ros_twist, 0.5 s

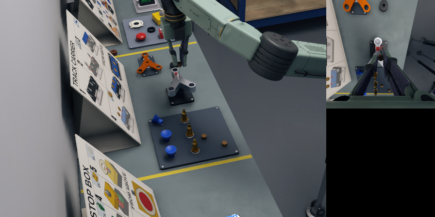R 702 -206 128, -1 1 -100, -100 0 1, 13. Camera 929 915 923, -11 -75 -66, -97 21 -8

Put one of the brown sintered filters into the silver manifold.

twist: {linear: {x: 0.013, y: -0.063, z: -0.036}, angular: {x: 0.00, y: 0.00, z: 0.00}}
gripper: {position: 0.000}
